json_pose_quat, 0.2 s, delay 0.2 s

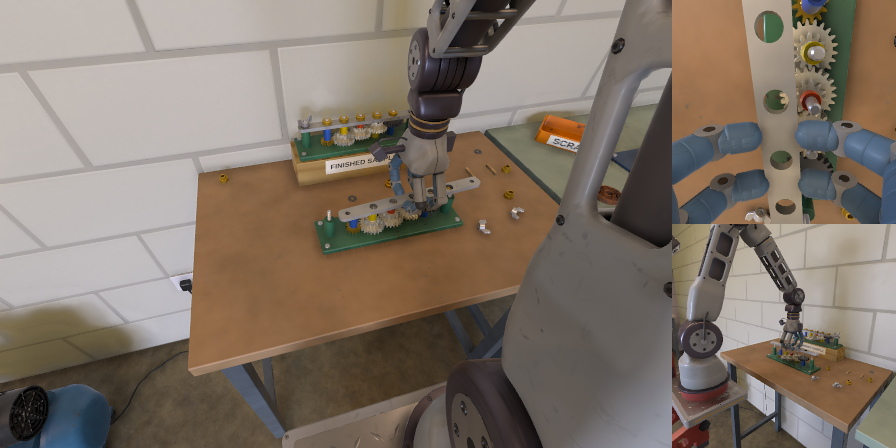R 684 -83 88, -1 -1 -100, 100 1 -1, 20, tips 18 -21 129, 18 15 129, -18 17 129, -18 -18 130. Base. Head -15 48. Camera 301 169 497, 65 -18 -74, -26 -97 0
{"arm": {"position": [0.684, -0.083, 0.088], "rotation": [0.000, 0.702, 0.712, -0.006], "gripper": 0.020, "thumb": [0.018, -0.021, 0.129], "index": [0.018, 0.015, 0.129], "middle": [-0.018, 0.017, 0.129], "ring": [-0.018, -0.018, 0.130]}, "base": [0.000, 0.000, 0.000], "head": [-0.265, 0.829]}

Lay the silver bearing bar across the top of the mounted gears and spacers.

{"arm": {"position": [0.708, -0.058, 0.084], "rotation": [0.002, 0.711, 0.703, 0.000], "gripper": 0.005, "thumb": [0.018, -0.018, 0.128], "index": [0.018, 0.008, 0.125], "middle": [-0.018, 0.009, 0.126], "ring": [-0.018, -0.009, 0.126]}}
